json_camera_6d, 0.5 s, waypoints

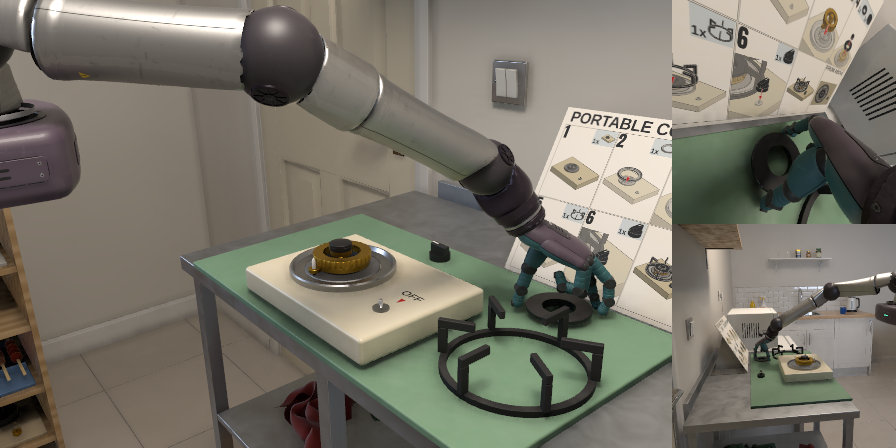R 326 114 948, 4 94 34, 98 2 -19, 96, tips 15 -12 123, 23 101 126, 6 106 125, -10 40 66, -21 39 60. Base. Camera 1337, -5 -94 -34
{"arm": {"position": [0.326, 0.114, 0.948], "rotation": [0.184, -0.343, 0.921, 0.982, 0.023, -0.187], "gripper": 0.096, "thumb": [0.015, -0.012, 0.123], "index": [0.023, 0.101, 0.126], "middle": [0.006, 0.106, 0.125], "ring": [-0.010, 0.040, 0.066], "little": [-0.021, 0.039, 0.060]}, "base": [0.000, 0.000, 0.000]}

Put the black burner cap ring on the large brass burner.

{"arm": {"position": [0.327, 0.120, 0.950], "rotation": [0.184, -0.343, 0.921, 0.982, 0.021, -0.189], "gripper": 0.087, "thumb": [0.015, -0.001, 0.125], "index": [0.024, 0.100, 0.126], "middle": [0.006, 0.101, 0.125], "ring": [-0.010, 0.040, 0.065], "little": [-0.021, 0.039, 0.060]}, "base": [0.000, 0.000, 0.000]}
